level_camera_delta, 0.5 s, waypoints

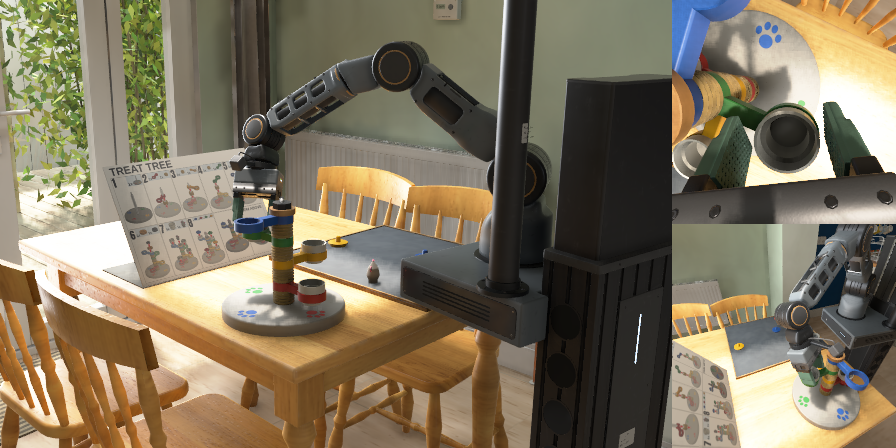R -172 399 1560, -9 90 -43, -98 -1 20, 63. Base. Camera 592, 0 25 97, 100 0 0

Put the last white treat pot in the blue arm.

R502482502499500500505 B500500500
